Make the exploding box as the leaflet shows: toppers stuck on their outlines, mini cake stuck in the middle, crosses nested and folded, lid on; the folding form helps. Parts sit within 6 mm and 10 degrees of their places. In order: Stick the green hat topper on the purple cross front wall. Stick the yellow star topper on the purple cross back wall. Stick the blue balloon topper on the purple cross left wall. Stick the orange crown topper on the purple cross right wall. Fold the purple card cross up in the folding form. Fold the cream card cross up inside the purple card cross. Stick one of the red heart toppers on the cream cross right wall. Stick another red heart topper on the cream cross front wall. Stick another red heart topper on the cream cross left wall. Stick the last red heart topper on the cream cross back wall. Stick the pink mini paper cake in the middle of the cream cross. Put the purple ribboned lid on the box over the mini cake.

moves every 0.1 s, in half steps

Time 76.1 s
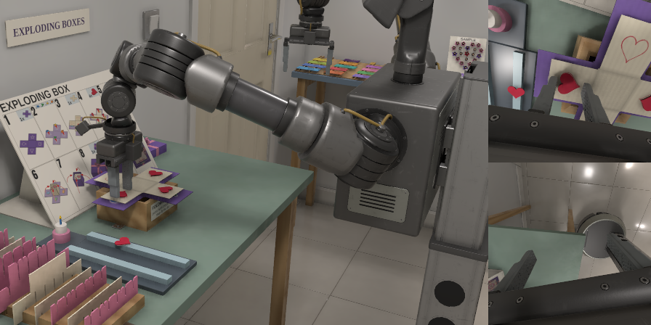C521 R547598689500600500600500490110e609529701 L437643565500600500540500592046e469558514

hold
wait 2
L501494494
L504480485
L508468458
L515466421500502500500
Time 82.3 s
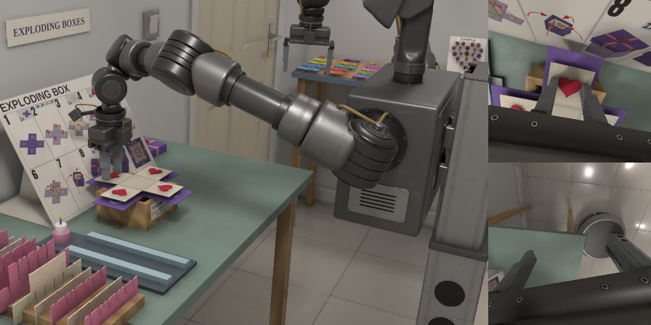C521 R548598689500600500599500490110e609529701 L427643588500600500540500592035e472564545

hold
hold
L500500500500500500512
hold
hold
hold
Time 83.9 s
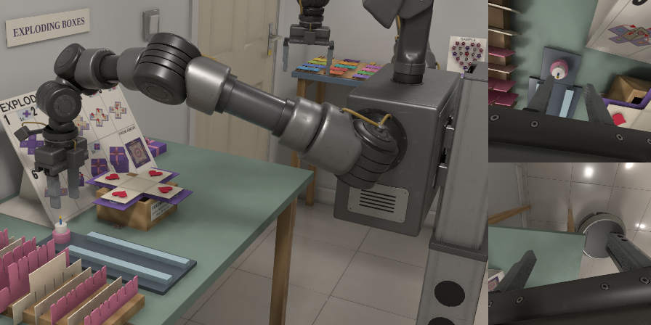C521 R547598689500600500599500490110e609529701 L410642543501600500542500591047e468561518

L486528462
L496514486
L500502498500500502500
hold
hold
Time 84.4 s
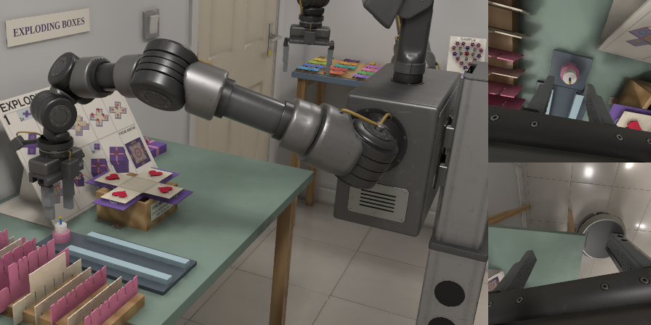C521 R547598689500600500599500490110e609529701 L409645540500600500542500591047e467563515

L500528502
L500554502e485546492
L502558500e484548490
L500540498e491530493
L500518500e498508498
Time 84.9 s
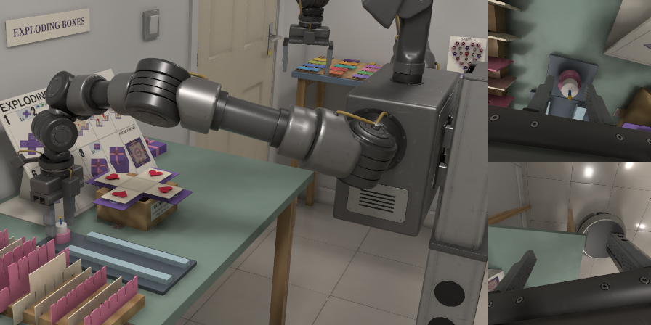C521 R547598689500600500600500490110e609529701 L409655540500600500542500591047e464571513

L502504500e498504500
hold
hold
hold
L500500500500500500474
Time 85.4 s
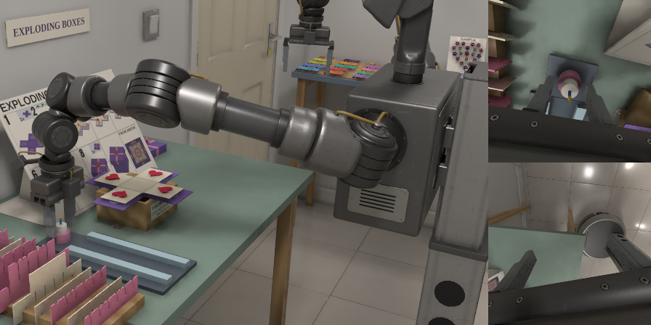C521 R547598689500600500600500490110e609529701 L410655540500600500542500591047e464571513

hold
hold
hold
hold
hold
L500492500500502500500
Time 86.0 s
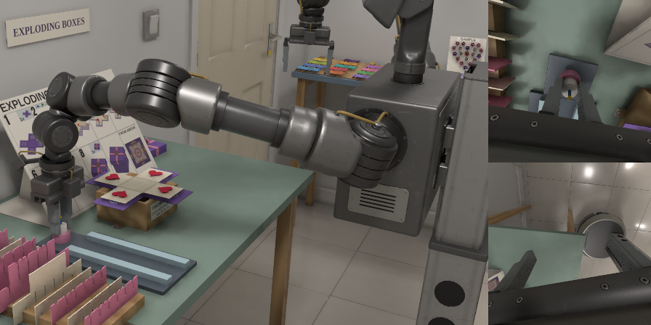C521 R547598689500600500600500490110e609529701 L410655541500600500542500591023e464571513

L503480504500504500500
L512456514500514500500
L526430528500532500500
L539406545500550500500
L551392559500564500500
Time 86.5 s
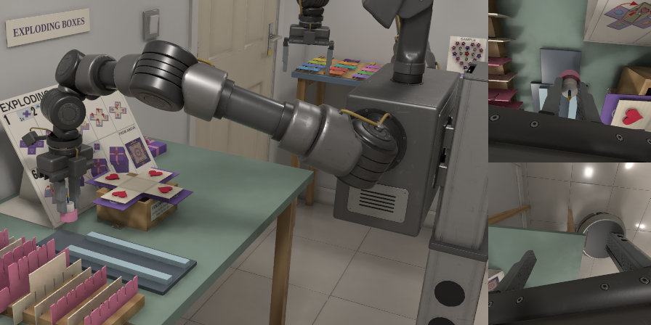C521 R547598689500600500600500490110e609529701 L414642546500600500560500580023e467561514

L561404572500578500500
L571428584500594498500
L578466591500602498500
L581502595500604498500
L576526590500600500500
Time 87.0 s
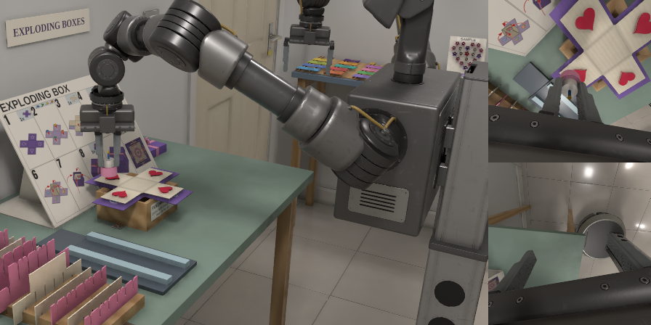C521 R548598689500600500599500490110e609529701 L430627565500600500598500520023e475546522

L566538579500590500500
L551540559500566500500
L532536536502540498500e490522516
L515524516502518498500e486524502
L503512504
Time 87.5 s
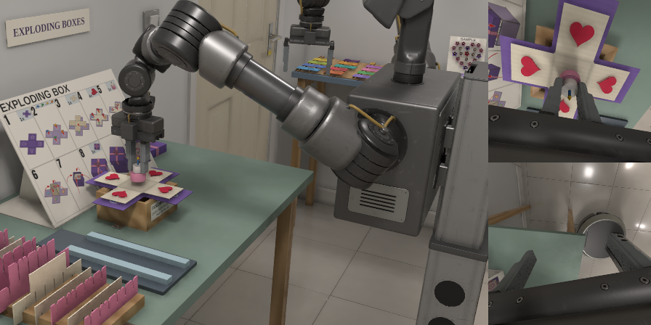C521 R548598689500600500599500490110e609529701 L444636581500600500591500460023e474549528

hold
L500500500500500500500
hold
hold
L500508498
